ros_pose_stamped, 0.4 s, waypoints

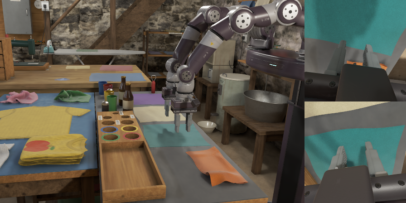R 529 -101 65, 0 0 -100, -100 0 0, 39. L 540 94 65, -1 1 -100, -100 1 1, 36. Base. Camera 897 1111 486, -21 -94 -28, -98 21 3
right_pose: {position: {x: 0.5289, y: -0.1008, z: 0.0646}, orientation: {x: 0.707, y: -0.707, z: -0.002, w: 0.000}}
right_gripper: {position: 0.0386}
left_pose: {position: {x: 0.5401, y: 0.0945, z: 0.0651}, orientation: {x: -0.704, y: 0.710, z: 0.005, w: 0.000}}
left_gripper: {position: 0.0360}
base: {forward: 0.0000, left: 0.0000, turn_left: 0.000}

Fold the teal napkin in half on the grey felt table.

right_pose: {position: {x: 0.5401, y: -0.1001, z: 0.0348}, orientation: {x: 0.707, y: -0.707, z: -0.001, w: 0.000}}
left_pose: {position: {x: 0.5514, y: 0.0951, z: 0.0360}, orientation: {x: -0.704, y: 0.710, z: 0.002, w: 0.002}}
base: {forward: 0.0000, left: 0.0002, turn_left: 0.000}
